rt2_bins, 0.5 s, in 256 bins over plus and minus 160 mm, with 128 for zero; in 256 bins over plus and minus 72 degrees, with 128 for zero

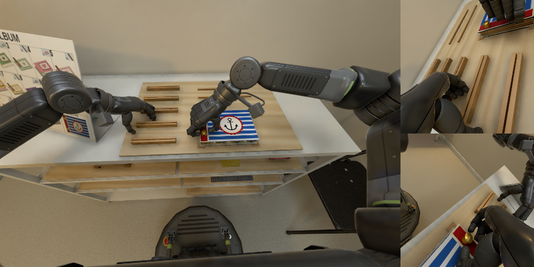R 399 -34 894, 0 -1 -100, -26 97 -1, 15, tips 17 26 106, 17 68 108, 7 44 74, -10 40 66, -22 39 59. L 460 187 883, 1 0 -100, -70 71 -1, 69, tips 15 -5 124, 21 -88 125, 5 -89 125, -13 -89 122, -27 -92 108. Base. Head -3 47. Camera 141 -4 1270, 57 -4 -82, -5 -100 1

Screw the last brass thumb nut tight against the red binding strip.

0 126 129 128 128 129 224 213 128 128 128 128 128 128 128 128 128 128 128 128 128 128 128 128 128 128 128 128 128 72 128 128 128 128 128 128 128 128 128 128 128 128 128 128 128 128 128 128 128 128
